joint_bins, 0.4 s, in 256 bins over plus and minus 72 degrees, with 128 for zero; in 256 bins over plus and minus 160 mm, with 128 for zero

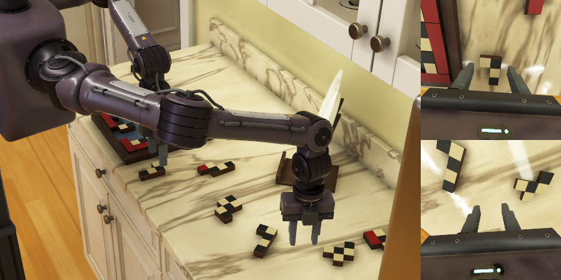R joints 105 73 -127 69 -70 12 -153, 440 -583 79, 0 0 -100, 86 -51 0, 39. L joints 94 -5 -112 95 -67 2 2, 356 -84 56, 0 0 -100, -12 -99 0, 61. Torso joints 858. Base. Camera -377 -1386 1096, 48 68 -55, 82 -57 0

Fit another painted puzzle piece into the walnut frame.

128 128 128 128 128 128 128 90 122 127 122 124 133 123 125 82 128 128 128 128
